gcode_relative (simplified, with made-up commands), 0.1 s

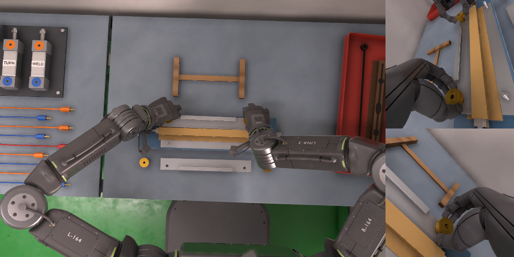R 455 -42 69, 0 0 -100, 99 11 0, 24, tips 12 20 104, 20 57 106, 5 57 105, -8 34 55, -18 33 50. L 455 188 67, 0 -1 -100, -51 86 0, 22, tips 13 -22 104, 20 -57 105, 5 -58 104, -8 -34 55, -18 -33 50. Base. Camera 300 108 1240, 11 1 -99, 3 -100 0

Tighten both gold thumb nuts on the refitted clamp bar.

T1 G91 G1 X0.3 Y0.4 Z0.0 A-0.1 B0.0 C-5.1 S10.0
T1 M100 (thumb) 1.5 10.9 -3.9
T1 M100 (index) -0.9 -7.6 -2.2
T1 M100 (middle) -0.5 -7.4 -2.8
T1 M100 (ring) 0.0 0.0 -1.0
T2 G91 G1 X0.0 Y0.0 Z0.0 A0.3 B-0.2 C-4.9 S4.2
T2 M100 (thumb) 1.8 -8.6 -7.3
T2 M100 (index) -0.6 5.0 -2.4
T2 M100 (middle) -0.5 4.7 -2.6
